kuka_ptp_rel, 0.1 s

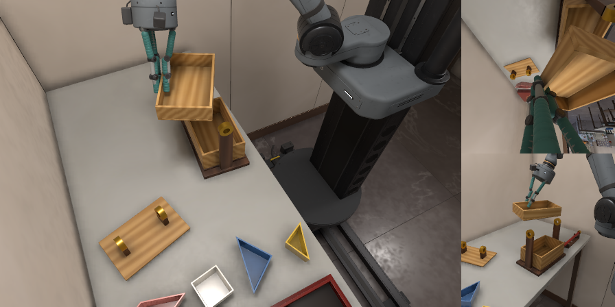R joints 1 28 28 82 5 87 -8, 630 -68 271, 22 43 -87, -78 -45 -42, 12. Torso joints 763. Base. Camera 753 561 838, -27 -53 -81, -90 45 1

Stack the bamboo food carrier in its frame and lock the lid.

PTP_REL {A1 0.55, A2 -0.86, A3 -0.65, A4 1.32, A5 -0.85, A6 1.40, A7 -4.17}
GRIP(0.3)
